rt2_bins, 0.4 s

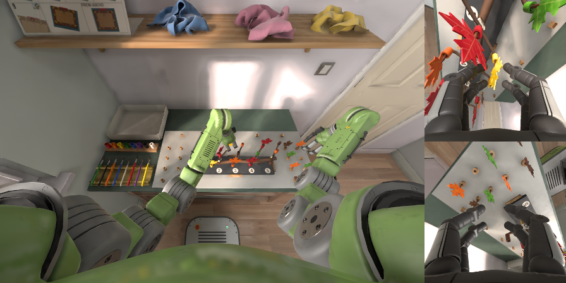R 488 -504 1024, 13 17 -98, -81 59 0, 34, tips 19 -25 146, 18 25 147, -18 25 146, -18 -25 146. L 507 -92 1024, 19 -24 -95, 92 37 9, 26, tips 19 21 147, 18 -21 147, -18 -22 147, -18 21 147. Base. Head 0 57. Camera 104 -2 1665, 54 0 -84, 0 -100 0

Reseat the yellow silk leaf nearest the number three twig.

0 128 128 128 128 128 128 187 128 128 128 128 128 128 128 128 128 128 128 128 128 128 127 128 128 128 200 128 128 128 128 128 128 128 128 128 128 128 128 128 128 128 128 128
